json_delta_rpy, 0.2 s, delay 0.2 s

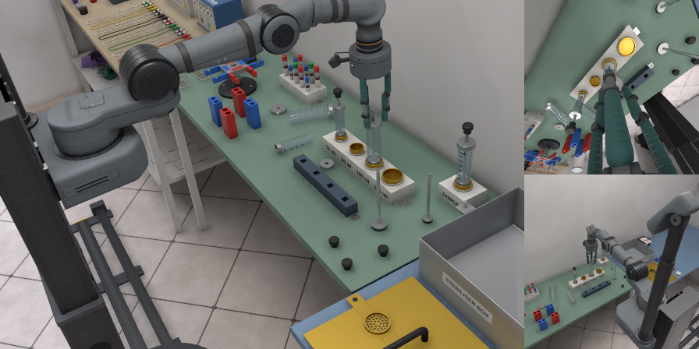R 742 -68 197, 2 0 -100, -8 -100 0, 44. Base. Camera -49 -1159 1069, 31 73 -60, 87 -47 -13

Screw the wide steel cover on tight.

{"arm": {"position": {"x": 2.1, "y": -0.4, "z": -9.2}, "rotation": {"roll": 0.8, "pitch": -0.8, "yaw": -24.0}, "grip": 0.27}}
